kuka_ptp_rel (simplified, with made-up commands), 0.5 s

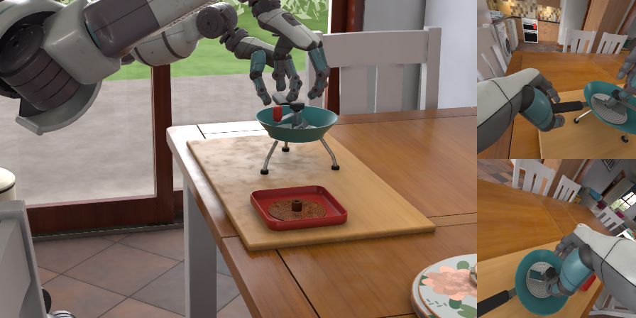R joints -11 138 53 119 91 -100 141, 663 -259 973, 0 0 -100, 24 -97 0, 68, tips 21 14 153, 34 102 155, 9 102 155. L joints 102 34 -61 106 73 -58 53, 743 -99 901, -25 -56 -79, -91 41 0, 34, tips 21 -31 153, 30 -85 155, 5 -85 155. Torso joints 277. Camera -465 -1500 1406, 58 74 -34, 79 -61 1

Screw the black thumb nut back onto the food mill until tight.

R: PTP_REL {A1 8.28, A2 -4.94, A3 -1.21, A4 2.88, A5 2.81, A6 -3.40, A7 -4.63}
R: GRIP(80.0)
R: SET_thumb({thumb_x 0.0, thumb_y -2.7, thumb_z 0.0})
R: SET_index({index_x 0.4, index_y 2.8, index_z 0.0})
R: SET_middle({middle_x 0.0, middle_y 3.7, middle_z 0.0})
L: PTP_REL {A1 2.71, A2 1.69, A3 1.77, A4 -1.06, A5 4.79, A6 -2.01, A7 -2.28}
L: GRIP(71.8)
L: SET_thumb({thumb_x -0.2, thumb_y 17.3, thumb_z 0.1})
L: SET_index({index_x 0.1, index_y -17.3, index_z 0.1})
L: SET_middle({middle_x 0.5, middle_y -17.9, middle_z 0.1})
